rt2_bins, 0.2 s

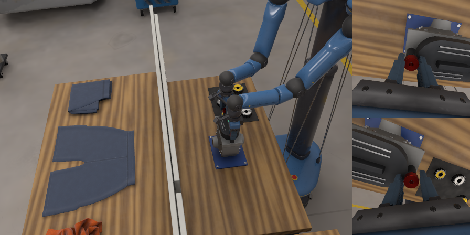R 519 -121 241, 0 -1 -100, -2 -100 1, 36. L 610 34 241, 0 0 -100, -54 -84 0, 29. Base. Camera 1453 851 1582, -37 -59 -72, -80 59 -7

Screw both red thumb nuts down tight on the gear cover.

0 128 128 128 128 128 128 255 128 127 128 128 128 129 255 128 128 128
